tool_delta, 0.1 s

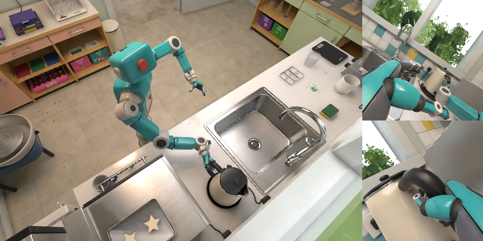R 180 907 258, 83 -10 -54, -55 -18 -81, 0, tips 23 43 67, 13 25 48, 4 23 46, -6 20 43, -12 20 42. L 95 869 675, -29 -11 -95, -95 18 27, 63, tips 10 8 81, 14 -69 82, 3 -70 83, -8 -70 80, -18 -68 68. Camera 1065, 1 87 49, 100 -1 0

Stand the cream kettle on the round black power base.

R501500498500503499500t499501500i499505486m499508491r500509491l500508488 L500501499500500500500t500500500i500500500m499500499r500500500l499499500
